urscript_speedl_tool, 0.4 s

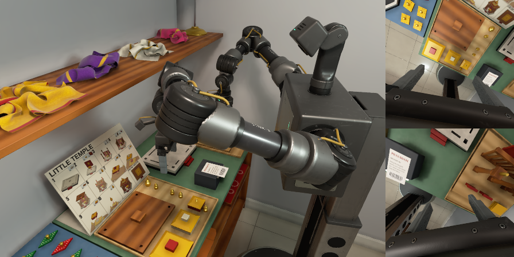R 157 640 1186, 3 100 1, -30 0 96, 82. L -80 530 698, 0 100 0, 19 0 98, 110. Base. Camera 884, 0 51 86, 100 0 0

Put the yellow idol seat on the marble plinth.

speedl(in_tool([-0.131, 0.134, 0.143, -0.03, -0.20, -0.45]), a=5) # right
rq_move(65) # right
speedl(in_tool([0.000, 0.000, 0.000, 0.00, 0.00, 0.00]), a=5) # left
rq_move(0) # left
set_base([0.000, 0.000, 0.000])
